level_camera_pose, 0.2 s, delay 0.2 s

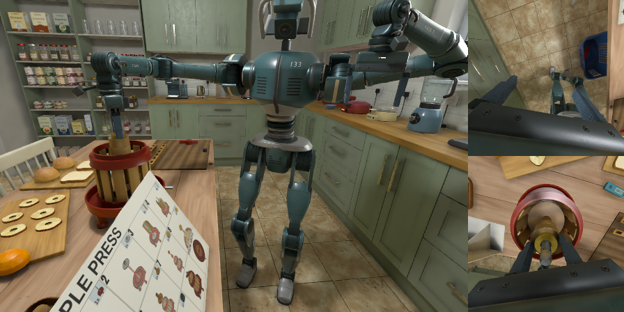R -372 196 710, 1 100 0, -54 1 84, 51. L 378 71 634, 0 100 0, -92 0 39, 110. Base. Camera 490, 1 35 93, 100 -2 0
R407549428501600500446501584051 L594518409500600500408500539110 B500500500

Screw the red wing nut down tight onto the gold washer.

R407548428501600500446501584057
